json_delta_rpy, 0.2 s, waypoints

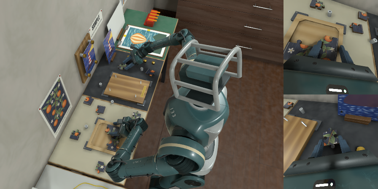R 521 -486 18, 67 40 -63, 51 -86 0, 48. L 434 -1 24, 78 1 -63, 1 -100 0, 58. Base. Camera 106 626 1391, 14 -55 -83, -96 -28 2

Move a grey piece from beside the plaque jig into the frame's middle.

{"right": {"position": {"x": -0.6, "y": 1.3, "z": 7.0}, "grip": 0.37}, "left": {"position": {"x": 0.1, "y": 3.2, "z": 7.0}, "rotation": {"roll": 0.1, "pitch": 0.0, "yaw": 0.0}}, "base": {"forward": -0.2, "left": 0.0, "turn_left": 0.0}}
